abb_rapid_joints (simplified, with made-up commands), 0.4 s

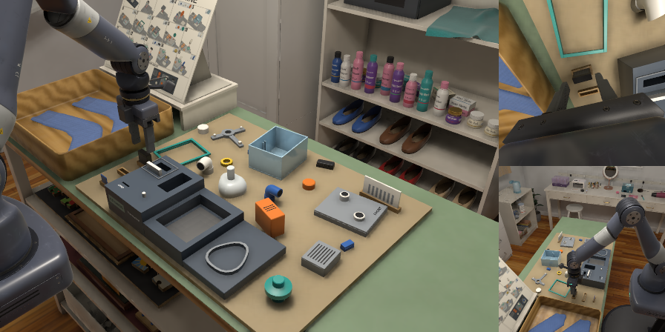R joints -18 44 89 0 47 19, 493 139 82, 0 0 -100, -2 -100 0, 52. Torso joints 538. Base. Camera -80 -790 716, 59 58 -56, 69 -72 -2
MoveAbsJ [-17.7,43.5,89.5,0.1,47.0,18.9], v10, fine, tool0;
g_MoveTo 51.9;
Set_torso [537.5];
Set_base [0.0,0.0,0.0];

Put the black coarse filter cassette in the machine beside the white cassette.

MoveAbsJ [-17.4,45.8,90.1,0.6,43.9,18.7], v60, fine, tool0;
Set_base [0.1,0.0,0.0];
